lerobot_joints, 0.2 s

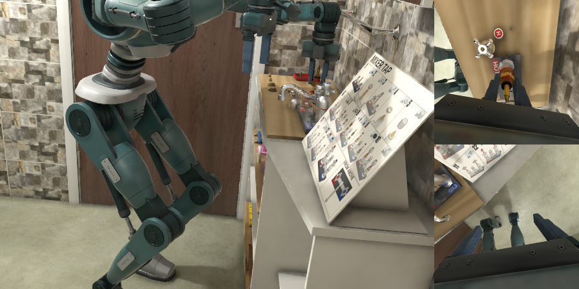R joints 91 37 -72 112 -82 107 -104, 397 -125 969, 0 0 -100, 0 -100 0, 110. L joints 78 48 -75 98 82 -97 139, 482 234 863, 1 0 -100, 100 0 1, 27. Torso joints 302. Base. Camera 751 -1168 1204, -36 85 -38, 91 41 7
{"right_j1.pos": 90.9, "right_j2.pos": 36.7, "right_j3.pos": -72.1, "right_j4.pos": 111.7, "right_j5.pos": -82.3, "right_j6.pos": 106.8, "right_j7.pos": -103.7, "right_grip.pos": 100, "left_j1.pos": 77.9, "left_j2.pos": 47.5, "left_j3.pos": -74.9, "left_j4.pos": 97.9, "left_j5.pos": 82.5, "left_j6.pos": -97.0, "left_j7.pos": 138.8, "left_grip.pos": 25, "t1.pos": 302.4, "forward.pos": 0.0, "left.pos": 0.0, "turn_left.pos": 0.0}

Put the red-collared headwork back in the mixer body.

{"right_j1.pos": 90.9, "right_j2.pos": 36.7, "right_j3.pos": -72.1, "right_j4.pos": 111.7, "right_j5.pos": -82.3, "right_j6.pos": 106.8, "right_j7.pos": -103.7, "right_grip.pos": 100, "left_j1.pos": 77.4, "left_j2.pos": 47.5, "left_j3.pos": -75.0, "left_j4.pos": 97.9, "left_j5.pos": 82.0, "left_j6.pos": -96.4, "left_j7.pos": 138.8, "left_grip.pos": 15, "t1.pos": 302.5, "forward.pos": 0.0, "left.pos": 0.0, "turn_left.pos": 0.0}
